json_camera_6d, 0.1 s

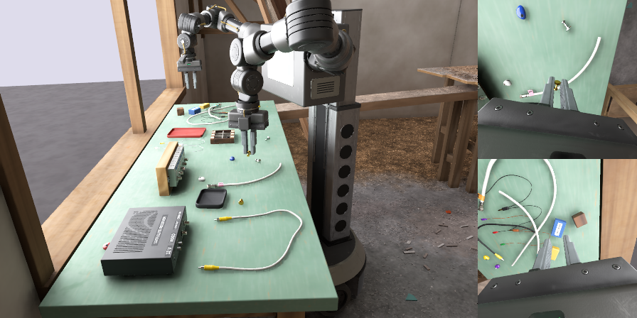R -228 -354 1756, 5 92 39, -100 5 2, 24. L 32 -28 1106, 4 92 38, 94 9 -32, 13. Base. Camera 1294, -5 -92 -39
{"right": {"position": [-0.228, -0.354, 1.756], "rotation": [0.000, 0.394, -0.919, -0.999, 0.046, 0.019], "gripper": 0.024}, "left": {"position": [0.032, -0.028, 1.106], "rotation": [0.329, -0.374, 0.867, 0.943, 0.087, -0.320], "gripper": 0.013}, "base": [0.000, 0.000, 0.000]}

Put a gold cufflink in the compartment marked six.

{"right": {"position": [-0.228, -0.354, 1.757], "rotation": [0.000, 0.393, -0.919, -0.999, 0.046, 0.020], "gripper": 0.024}, "left": {"position": [0.019, -0.051, 1.159], "rotation": [0.286, -0.389, 0.876, 0.957, 0.068, -0.283], "gripper": 0.001}, "base": [0.000, 0.000, 0.000]}
